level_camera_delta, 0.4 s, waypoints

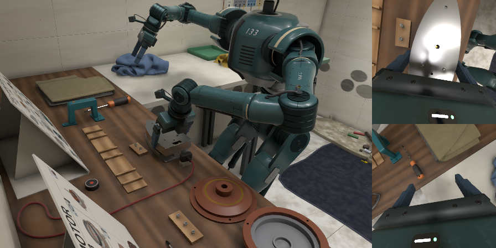R -203 377 1286, -47 87 -13, -26 0 97, 100. L -34 514 841, -22 93 30, 81 0 59, 104. Base. Camera 558, 2 48 88, 100 -4 0

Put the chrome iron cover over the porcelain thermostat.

R500500500 L499506499500500500486 B500500500
